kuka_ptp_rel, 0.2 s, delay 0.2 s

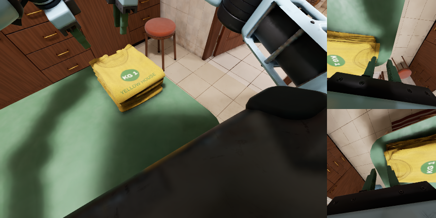R joints 129 21 -81 57 93 -87 -60, 693 -149 154, 18 22 -96, -98 -9 -20, 30. L joints 129 0 -79 48 85 -86 -38, 674 -20 155, 22 -19 -96, 97 9 21, 30. Torso joints 331. Base. Head -30 58. Camera 198 -34 396, 46 -27 -85, -50 -87 0

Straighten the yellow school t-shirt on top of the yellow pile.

R: PTP_REL {A1 -0.60, A2 1.61, A3 0.06, A4 2.98, A5 0.87, A6 -2.32, A7 1.75}
R: GRIP(28.1)
L: PTP_REL {A1 -0.83, A2 0.87, A3 0.43, A4 2.79, A5 1.04, A6 -2.37, A7 2.69}
L: GRIP(26.3)
